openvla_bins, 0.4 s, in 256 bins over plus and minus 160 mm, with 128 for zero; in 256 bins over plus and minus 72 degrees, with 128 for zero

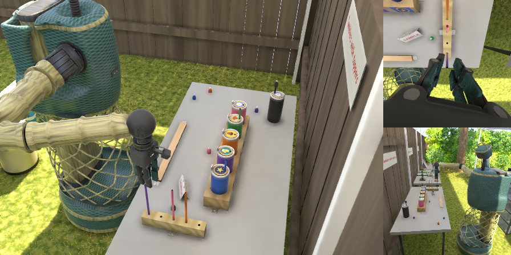R -145 168 1229, 1 78 63, -52 54 -66, 23. Base. Camera 1147, -1 -78 -63

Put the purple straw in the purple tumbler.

126 131 128 128 129 128 53 128 128 128
